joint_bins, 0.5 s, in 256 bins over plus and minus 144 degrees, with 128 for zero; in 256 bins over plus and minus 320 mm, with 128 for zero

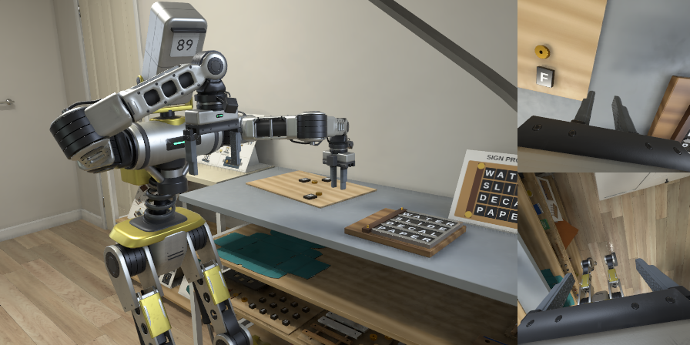R joints 109 33 -74 100 -68 112 -106, 386 -120 307, 0 0 -100, 0 -100 0, 110. L joints 95 8 97 106 -92 -82 -30, 249 553 84, 1 0 -100, 99 -12 1, 32. Torso joints 398. Base. Camera 1120 -726 519, -68 69 -24, 72 70 -4

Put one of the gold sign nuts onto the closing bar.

128 128 128 128 128 128 128 255 127 146 129 125 129 130 110 74 128 128 128 128
